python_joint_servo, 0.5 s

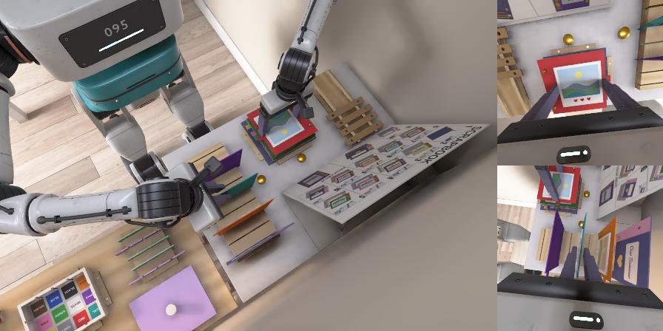R joints 84 23 -75 84 98 -81 -26, 499 12 149, -3 43 -90, 100 -6 -6, 17. L joints 94 63 -99 118 89 -84 53, 395 273 62, 0 0 -100, -5 -100 0, 107. Torso joints 282. Base. Camera 664 -62 859, -25 22 -94, 57 82 4
right.servo_j([1.474, 0.397, -1.315, 1.465, 1.706, -1.409, -0.450])
right.gripper.move(0.017)
left.servo_j([1.632, 1.092, -1.731, 2.064, 1.546, -1.465, 0.921])
left.gripper.move(0.107)
torso.move(0.282)
base.move(0.000, 0.000, 0.000)

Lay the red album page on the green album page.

right.servo_j([1.434, 0.405, -1.329, 1.480, 1.674, -1.374, -0.453])
left.servo_j([1.593, 1.087, -1.747, 2.055, 1.508, -1.429, 0.922])
left.gripper.move(0.122)
